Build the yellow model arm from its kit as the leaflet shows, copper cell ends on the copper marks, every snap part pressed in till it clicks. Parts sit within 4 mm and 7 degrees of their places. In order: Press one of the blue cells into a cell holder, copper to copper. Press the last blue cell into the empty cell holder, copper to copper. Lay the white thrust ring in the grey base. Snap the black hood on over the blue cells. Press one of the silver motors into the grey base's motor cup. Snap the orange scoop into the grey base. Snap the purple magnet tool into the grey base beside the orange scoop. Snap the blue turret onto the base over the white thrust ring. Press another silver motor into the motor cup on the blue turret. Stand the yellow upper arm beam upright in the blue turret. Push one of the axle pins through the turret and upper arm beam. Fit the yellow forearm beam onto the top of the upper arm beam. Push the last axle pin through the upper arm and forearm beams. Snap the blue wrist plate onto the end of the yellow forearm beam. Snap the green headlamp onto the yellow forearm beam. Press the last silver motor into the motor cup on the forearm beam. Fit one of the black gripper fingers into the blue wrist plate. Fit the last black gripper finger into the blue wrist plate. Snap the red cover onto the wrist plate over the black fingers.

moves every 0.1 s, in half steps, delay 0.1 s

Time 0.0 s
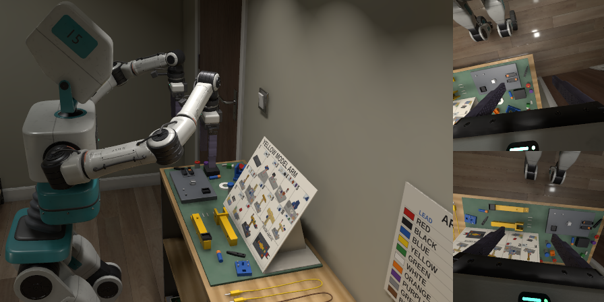C524 R487666613500600500476500597128e460628550 L452671710500600500476500597128e386628738

hold
R500494500 L500494500
R500480500e500482500 L500480500e500482500
R500464500e500464500 L500464500e500464500
R500454500e500454500 L500454500e500456500
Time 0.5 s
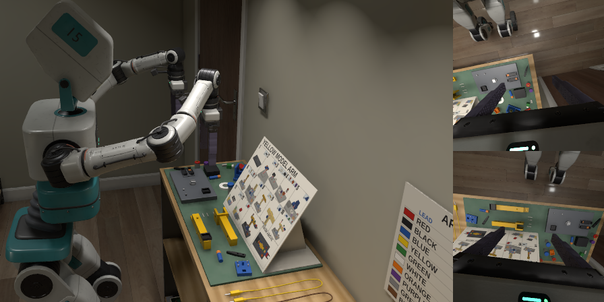C524 R488662613500600500476500597128e460624550 L452666710500600500476500597128e386624737

R500452500e499454503 L500452500e502454499
R500454500e500456500 L500456500e500456500
R500466500e501462497 L500466500e498460501
R500482500e501478497 L500482500e499476503
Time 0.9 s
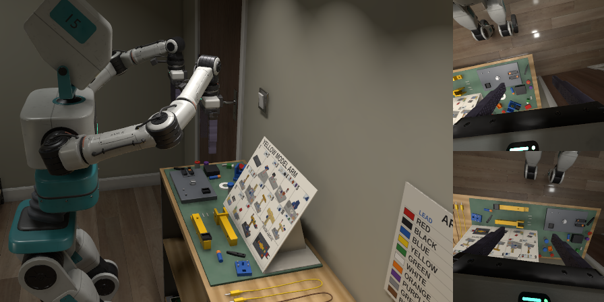C524 R488652613500600500476500597128e460614550 L452656710500600500476500597128e387615737

Re501494497
hold
R500500500
hold
hold
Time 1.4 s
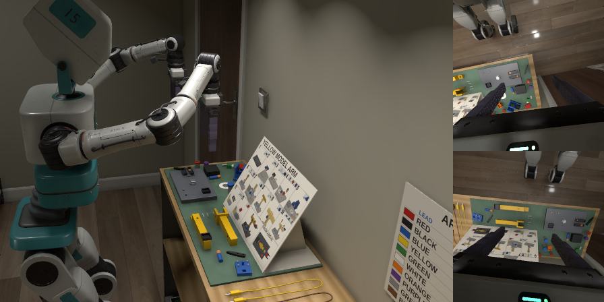C524 R487652613500600500476500597128e460614550 L452656710500600500476500597128e386614738

B505500493
B516500478
R504502499 B529499461
L508502497 B539498448
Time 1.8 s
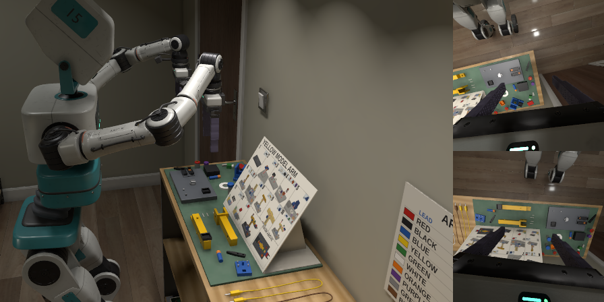C524 R493651607501600500482500598128e463614545 L464656706501600500482500598128e401614737

R505502496 B543498442
L501500497 B540498444
B533498454
R496498501 B521499470
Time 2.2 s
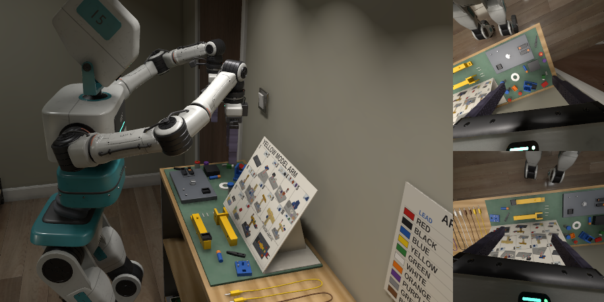C524 R510652587500600500499500600128e468614531 L497656689500600500499500600128e439614731

hold
R496498506 L493498505 B499500508
B498500523
L499500504 B498500536
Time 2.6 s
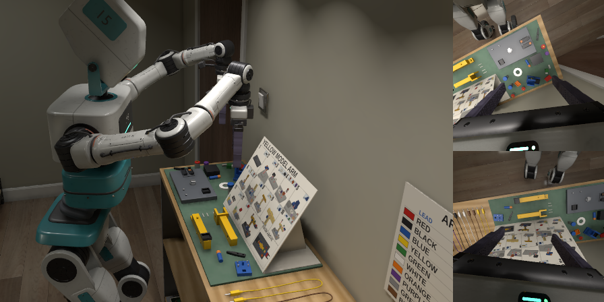C524 R511651587500600500499500600128e469614530 L498656689500600500499500600128e443614730

R503502501 B498500547
B498500557
L496498501 B498500565
R501498502 B497500570
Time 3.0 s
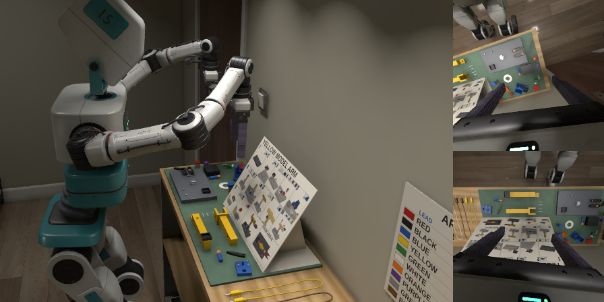C524 R512652610500600500481500598128e482614548 L481656709500600500481500598128e417614739

R501500502 B497500572
L498500501 B497499572
B497499568
B497500562
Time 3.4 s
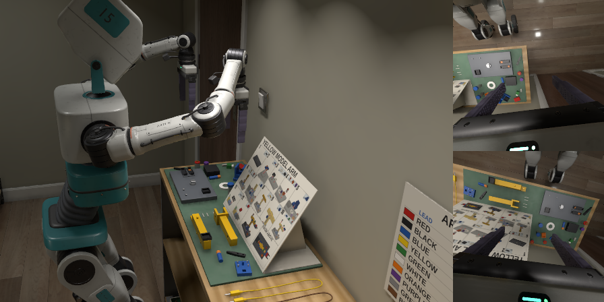C524 R508652638500600500460500592128e492614571 L455656727500600500460500592128e386614743

B498500554
L502500499 B498500543
R501500497 B499500530
B499500517
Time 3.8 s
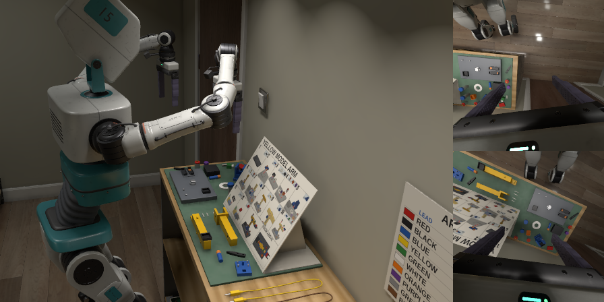C524 R502652655500600500448500585128e495614586 L438656736500600500448500585128e368614742

R503500497 L504500499
R501500497
hold
hold
